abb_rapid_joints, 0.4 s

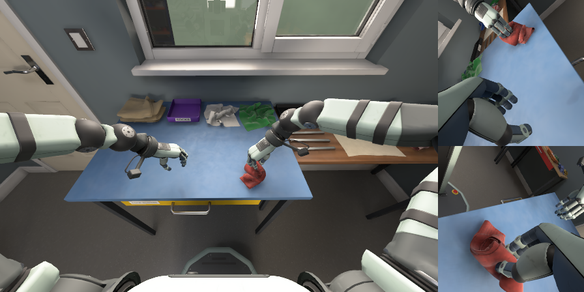R joints 133 36 40 104 28 -49 -116, 436 -142 869, 1 -7 -100, -30 95 -7, 5, tips 12 28 105, 18 45 106, 3 46 105, -11 39 103. L joints 157 34 12 125 1 -21 -72, 422 154 888, 1 0 -100, -43 90 -1, 36, tips 13 -15 104, 18 -64 105, 3 -63 105, -11 -64 102. Torso joints 598. Base. Head 0 49. Camera 132 0 1328, 66 0 -75, 0 -100 0
T_ROB_R: MoveAbsJ [133.5,35.8,40.3,104.4,28.1,-48.6,-115.7], vmax, fine, tool0;
T_ROB_R: g_MoveTo 4.5;
T_ROB_R: Set_thumb [11.7,28.2,105.0];
T_ROB_R: Set_index [17.8,44.8,105.9];
T_ROB_R: Set_middle [3.2,45.8,105.2];
T_ROB_R: Set_ring [-10.8,38.6,102.8];
T_ROB_L: MoveAbsJ [157.0,34.4,12.4,125.3,1.4,-20.6,-71.6], vmax, fine, tool0;
T_ROB_L: g_MoveTo 35.7;
T_ROB_L: Set_thumb [12.6,-15.2,104.2];
T_ROB_L: Set_index [17.7,-63.7,105.4];
T_ROB_L: Set_middle [3.2,-63.5,105.0];
T_ROB_L: Set_ring [-10.6,-64.0,102.3];
Set_torso [597.7];
Set_base [0.0,0.0,0.0];
Set_head [0.0,48.7];

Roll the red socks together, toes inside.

T_ROB_R: MoveAbsJ [138.5,25.2,40.2,107.8,32.8,-43.6,-114.5], vmax, fine, tool0;
T_ROB_R: g_MoveTo 0.0;
T_ROB_R: Set_thumb [13.8,46.9,98.3];
T_ROB_R: Set_index [16.8,34.4,102.4];
T_ROB_R: Set_middle [3.2,41.1,103.7];
T_ROB_R: Set_ring [-10.7,38.9,101.8];
T_ROB_L: g_MoveTo 35.4;
T_ROB_L: Set_thumb [12.5,-14.9,104.2];
T_ROB_L: Set_index [17.7,-63.9,105.4];
T_ROB_L: Set_middle [3.2,-63.7,105.0];
T_ROB_L: Set_ring [-10.8,-64.0,102.1];
Set_base [0.0,0.2,0.0];
